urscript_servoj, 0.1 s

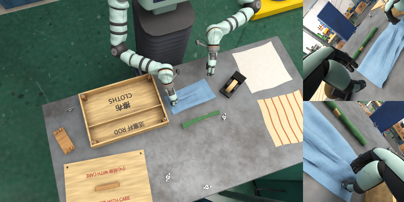R joints 28 21 -35 95 34 -87 67, 501 -115 869, 1 0 -100, 100 6 1, 26, tips 13 20 104, 18 58 105, 3 59 105. L joints 33 48 -57 126 29 -82 88, 427 116 947, 25 -6 -97, -93 25 -26, 30, tips 13 -18 104, 18 -61 105, 4 -60 105. Torso joints 338. Base. Camera 849 -361 2091, -29 10 -95, 31 95 1
servoj([0.4913, 0.3689, -0.6124, 1.6528, 0.5870, -1.5159, 1.1677]) # right
rq_move(172) # right
set_thumb([0.013, 0.020, 0.104]) # right
set_index([0.018, 0.058, 0.105]) # right
set_middle([0.003, 0.059, 0.105]) # right
servoj([0.5846, 0.8335, -0.9861, 2.1958, 0.5117, -1.4314, 1.5415]) # left
rq_move(160) # left
set_thumb([0.013, -0.018, 0.104]) # left
set_index([0.018, -0.061, 0.105]) # left
set_middle([0.004, -0.060, 0.105]) # left
set_torso([0.338])
set_base([0.000, 0.000, 0.0000])

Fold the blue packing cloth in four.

servoj([0.4892, 0.3653, -0.6107, 1.6524, 0.5823, -1.5220, 1.1759]) # right
rq_move(199) # right
set_thumb([0.013, 0.024, 0.104]) # right
set_index([0.018, 0.053, 0.105]) # right
set_middle([0.003, 0.055, 0.105]) # right
rq_move(159) # left
set_index([0.018, -0.062, 0.105]) # left
set_base([0.000, 0.000, -0.0005])
